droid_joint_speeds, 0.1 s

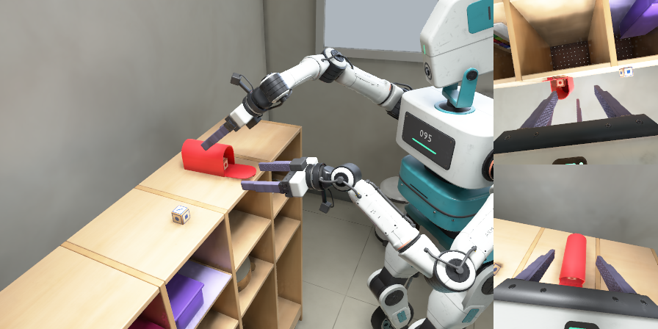R joints 124 10 -118 56 -100 85 81, 698 -233 116, 56 -50 -65, -66 -75 0, 104. L joints 62 19 -50 99 42 -47 20, 630 -74 53, 68 -70 -23, 71 70 0, 92. Torso joints 366. Camera 869 799 639, -21 -83 -52, -96 29 -8

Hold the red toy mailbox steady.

[-0.24, 0.01, 0.04, -0.34, 0.10, -0.10, -0.25, 0.19, -0.07, -0.65, -0.16, -0.07, -0.91, -0.40, 0.53, 0.28, 0.000]
